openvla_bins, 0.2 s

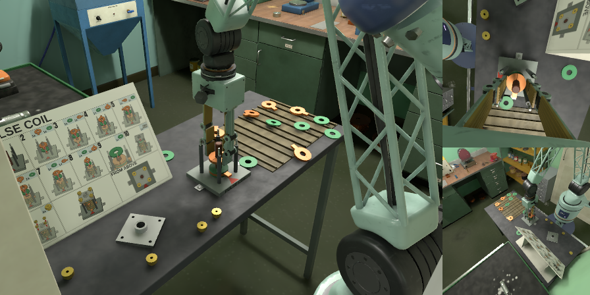R -8 12 1078, 0 83 56, -72 -39 57, 56. Base. Camera 693, 0 -83 -55

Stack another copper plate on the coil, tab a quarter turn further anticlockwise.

128 142 137 128 128 128 66 128 128 128
